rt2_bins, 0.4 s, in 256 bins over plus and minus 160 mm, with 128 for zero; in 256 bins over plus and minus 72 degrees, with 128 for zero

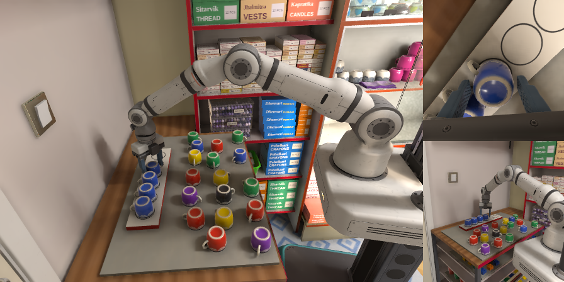R 765 22 868, 0 0 -100, -50 -87 0, 64. Base. Camera 366 706 1441, 20 -83 -53, -98 -21 -4

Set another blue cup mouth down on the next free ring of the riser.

0 123 127 157 128 128 131 106 128 128 128
